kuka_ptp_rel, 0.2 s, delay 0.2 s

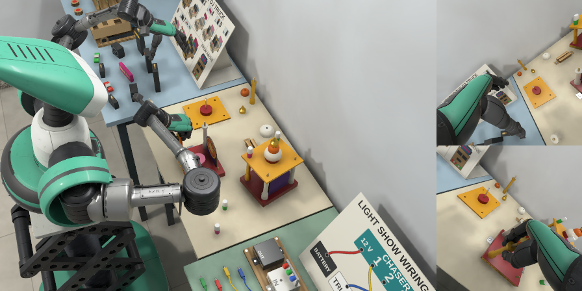R joints 96 23 -93 126 -133 91 -87, 394 54 118, 3 1 -100, 98 18 3, 6, tips 15 34 124, 24 55 126, 7 55 125, -10 43 56, -22 42 51. L joints 74 72 -31 127 76 -98 45, 442 271 301, 0 0 -100, -100 0 0, 96, tips 15 12 123, 21 -106 124, 4 -106 125, -13 -107 122, -28 -104 102. Torso joints 219. Base. Camera 126 -907 1265, 25 59 -77, 92 -39 0

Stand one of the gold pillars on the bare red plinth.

R: PTP_REL {A1 0.07, A2 0.00, A3 0.09, A4 -0.16, A5 0.11, A6 -0.07, A7 -0.15}
R: GRIP(3.6)
R: SET_thumb({thumb_x -1.4, thumb_y -7.6, thumb_z 2.0})
R: SET_index({index_x 1.4, index_y 5.0, index_z 1.8})
R: SET_middle({middle_x 0.5, middle_y 4.1, middle_z 2.1})
L: PTP_REL {A1 2.12, A2 0.23, A3 1.55, A4 -2.50, A5 2.03, A6 -2.14, A7 -2.60}
